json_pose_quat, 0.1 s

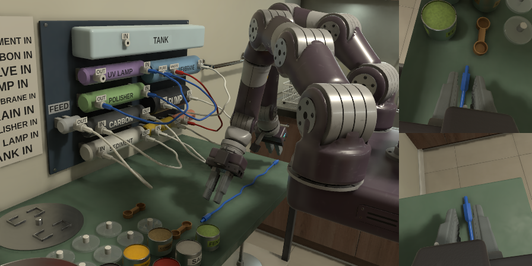R 355 -394 923, -1 -64 -77, -100 0 0, 21. L 354 49 923, 2 63 -77, 100 -2 1, 21. Base. Camera -68 844 1398, 48 -81 -32, -85 -53 6
{"right": {"position": [0.355, -0.394, 0.923], "rotation": [0.243, 0.664, -0.666, 0.239], "gripper": 0.021}, "left": {"position": [0.354, 0.049, 0.923], "rotation": [0.232, -0.671, -0.661, -0.242], "gripper": 0.021}, "base": [0.000, 0.000, 0.000]}

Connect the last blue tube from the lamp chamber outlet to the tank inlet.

{"right": {"position": [0.356, -0.397, 0.916], "rotation": [0.246, 0.664, -0.665, 0.239]}, "left": {"position": [0.357, 0.051, 0.917], "rotation": [0.231, -0.670, -0.663, -0.240]}}
